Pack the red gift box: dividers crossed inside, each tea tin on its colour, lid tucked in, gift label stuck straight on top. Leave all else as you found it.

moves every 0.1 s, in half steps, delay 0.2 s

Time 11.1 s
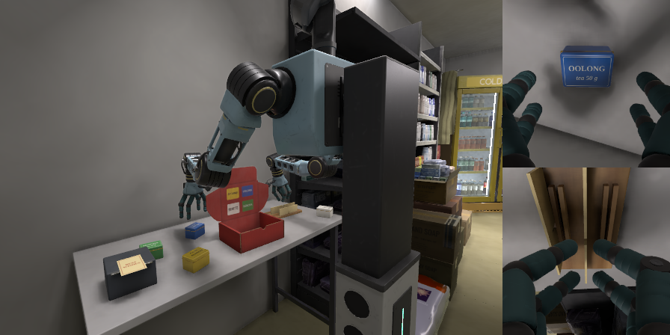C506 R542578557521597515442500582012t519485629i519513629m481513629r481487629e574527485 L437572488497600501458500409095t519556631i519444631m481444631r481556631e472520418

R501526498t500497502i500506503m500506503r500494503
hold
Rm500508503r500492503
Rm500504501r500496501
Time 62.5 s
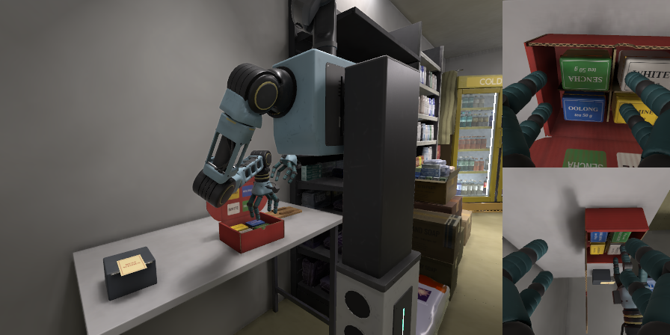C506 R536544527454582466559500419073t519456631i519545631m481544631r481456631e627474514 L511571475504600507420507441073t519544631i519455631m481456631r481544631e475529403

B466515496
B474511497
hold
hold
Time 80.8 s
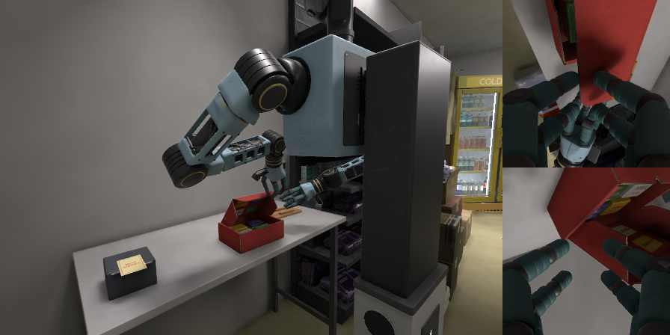C506 R536565495411546500475453415031t518477631i519524631m481523631r481477631e649503473 L521547467505586551446460574012t519514631i519486631m481486631r481514631e458513393

R380490562450462481500 Lt500500501
R391490548460468485500 Li500501500
R415490535471476487500 Lt499501501
R451492519484486492500 Li500501500
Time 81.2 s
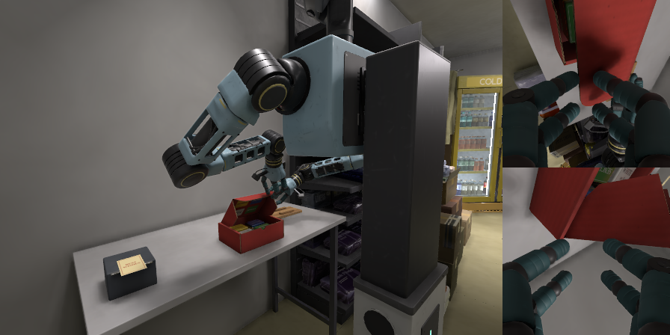C506 R518564507420549465487429430031t518477631i519524631m481523631r481477631e627512485 L521547467505586551446460574012t519514631i519486631m481486631r481514631e458513393

R477494507
Lt500501500
Li500502500
hold
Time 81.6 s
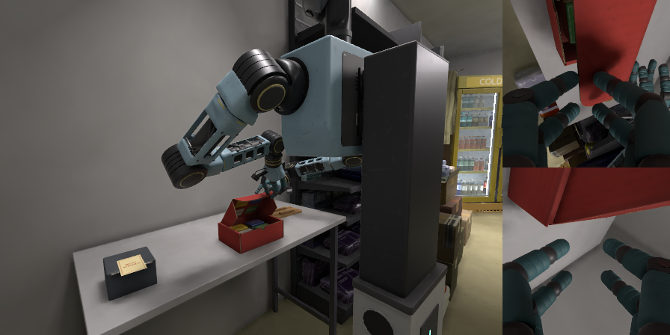C506 R509563511426548453490423437031t518477631i519524631m481523631r481477631e608514490 L521547466505586551446460574013t518514632i519486631m481486631r481514631e458513393

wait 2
R491506492t500492500i500508500m500508500r500492500 Lt500499500
R480512487t500480500i500520500m500520500r500480500
R469518481t500472500i500528500m500528500r500471500
R464522478
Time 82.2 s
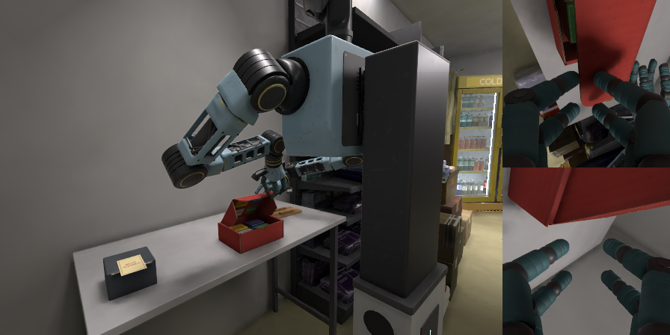C506 R509563510426548453490423437039t518472631i519527632m481527631r481473631e606514490 L521547466505586551446460574012t518515631i519486631m481486631r481514631e458513393

R464522475m500514499
R464522475
R465520476
R467520477 Lt501499499i500501499
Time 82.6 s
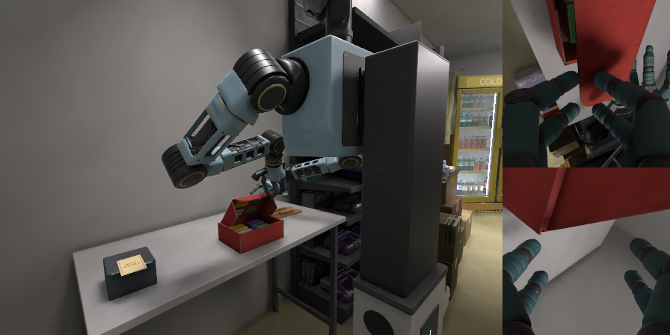C506 R503567507426548453490423437086t518448631i519551632m481550632r481449632e602516489 L521547466505586551446460574012t518514631i519486631m481486631r481514631e458513393

R478516475498500499500
R491512473 L501504498503500502500
R500506477504498500500 L502516497513498510500
R504502486508496502500 L504530493523496516500t500499500
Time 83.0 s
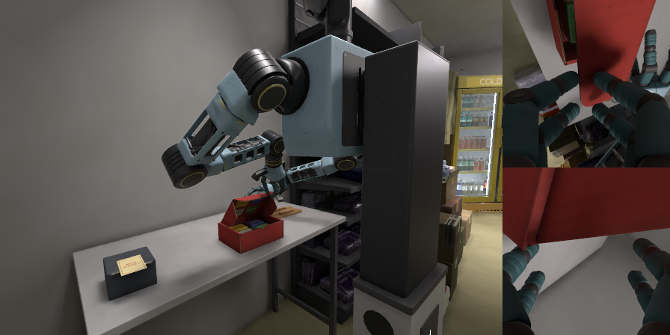C506 R497571503426548453490423437089t518447631i519552632m481553631r481447631e597517488 L521547467505586551446460574012t519514631i519486631m481486631r481514631e458513393

R504502490508496502500 L504536493530496523500
R502500492504498500500 L503536495534498525500t500499500i500505498m500505498r500497499
R501500494503498499500 L501538498532498524500t500497499i500510497m500510497r500492497
R501500494 L498540503530500521500t500495498i500512495m500512495r500489496
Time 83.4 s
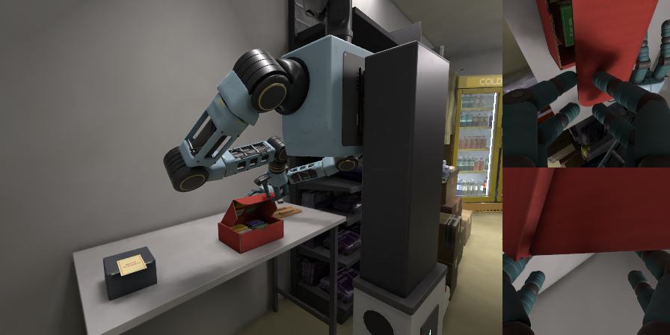C506 R497571501426549453492425435090t518446631i519552632m481553631r481447631e598518487 L521551466497580560449448568013t519513630i519484631m481486631r481514631e460515391

R501502494504498500500t501502500 L494544506520500513500i500512496m500508497r500492497
R502502492506498501500 L493548507512500507500i500511496m500503499r500496499
R504502490511494502500t501503500 L494552506505500503500t500497500i500509497m500501500r500499500
R505502489516492500500 L499552502
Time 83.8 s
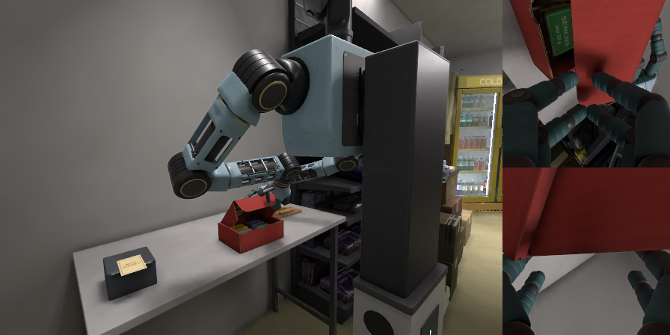C506 R498572500427550453494427432090t519446631i519552632m481553631r481447631e599518487 L521558467487567573457429556008t518512629i519487630m481494628r481507628e462519388

R504504486520490498500 L502552497t500505502i500493502m500492502r500507502
R503504483523488497500 L503552495t500506503i500493503
R503504483524486496500t500501501 L504552493t500507503
R502506482528486493500 L502548492m500497501
